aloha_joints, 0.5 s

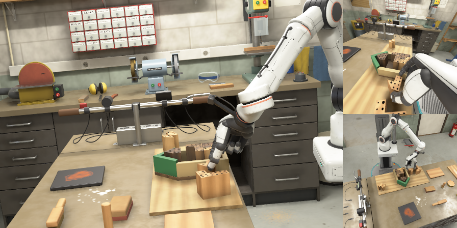R joints -50 25 101 -72 91 142, 549 288 94, 48 1 -88, 3 -100 0, 43, tips 21 22 177, 22 111 178, 9 61 106, -14 57 94, -30 56 85. Torso joints 509. Base. Camera 432 1725 584, 16 -96 -22, -99 -14 -9
[-0.881, 0.437, 1.760, -1.250, 1.580, 2.477, 0.31, 0.021, 0.022, 0.177, 0.022, 0.111, 0.178, 0.009, 0.061, 0.106, -0.014, 0.057, 0.094, -0.030, 0.056, 0.085, 0.509, 0.000, 0.000, 0.000]

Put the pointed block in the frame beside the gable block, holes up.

[-0.881, 0.449, 1.763, -1.246, 1.565, 2.495, 0.31, 0.021, 0.023, 0.176, 0.022, 0.111, 0.178, 0.009, 0.061, 0.106, -0.014, 0.057, 0.094, -0.029, 0.056, 0.085, 0.509, 0.000, 0.000, 0.000]
